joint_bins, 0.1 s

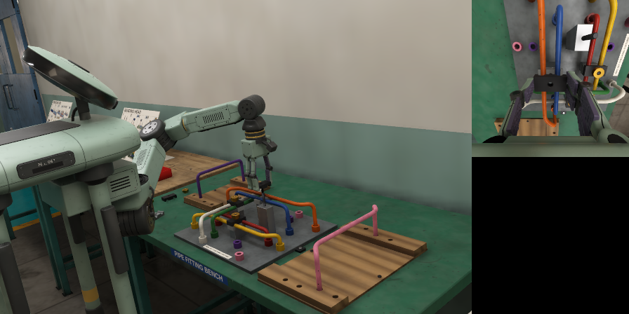R joints -48 113 71 107 62 100 25, 647 -82 150, 0 0 -100, -100 0 0, 55. Torso joints 603. Base. Camera -290 -1213 652, 58 77 -27, 77 -62 -13

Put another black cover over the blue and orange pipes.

128 128 128 129 128 128 128 97 128 128 128 128
